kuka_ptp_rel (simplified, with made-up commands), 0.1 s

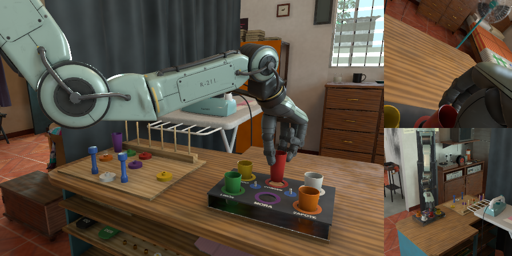R joints 5 23 82 9 -69 -15, 727 -7 122, 0 0 -100, 99 17 0, 32, tips 19 28 149, 32 79 151, 8 80 150, -14 50 70. Torso joints 710. Base. Camera 251 -484 349, 42 87 -23, 90 -44 -1

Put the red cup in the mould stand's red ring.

PTP_REL {A1 0.06, A2 -0.20, A3 -1.39, A4 0.22, A5 1.61, A6 -0.03}
GRIP(16.8)
